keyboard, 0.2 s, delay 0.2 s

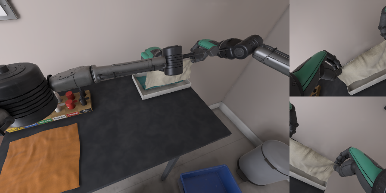R 230 324 531, -21 92 34, -31 -39 87, 0, tips 17 42 123, 21 56 123, 4 57 125, -10 42 60, -22 40 55. L 44 323 465, -6 92 38, 32 38 -87, 0, tips 17 -41 123, 22 -55 123, 5 -53 123, -10 -40 66, -21 -39 60. Base. Head -9 41. Camera 512, 1 74 68, 100 -2 0

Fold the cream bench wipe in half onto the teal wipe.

R> a8 w21 i1 j1 L> a8 r2 w21 i1
